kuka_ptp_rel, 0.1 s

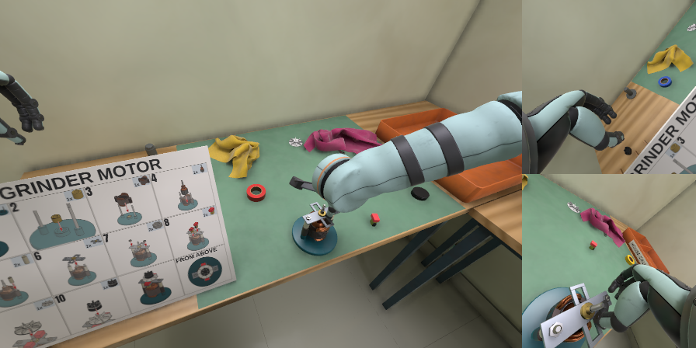R joints 119 62 -117 126 95 -95 165, 474 -222 92, 0 0 -100, 70 -71 0, 11, tips 15 23 90, 14 56 92, 6 36 62. L joints 126 97 -88 116 118 -94 82, 484 307 327, 0 0 -100, -99 -12 0, 23, tips 13 -22 104, 20 -57 105, 5 -57 106. Torso joints 201. Base. Camera 175 -8 506, 72 -8 -69, -10 -99 2

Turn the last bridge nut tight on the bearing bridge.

R: PTP_REL {A1 -0.85, A2 1.60, A3 0.77, A4 1.07, A5 -3.06, A6 1.29, A7 -3.88}
R: GRIP(10.8)
R: SET_middle({middle_x 0.0, middle_y 0.1, middle_z 1.1})
L: PTP_REL {A1 0.03, A2 -0.03, A3 0.01, A4 0.03, A5 0.02, A6 -0.05, A7 0.07}
L: GRIP(22.6)
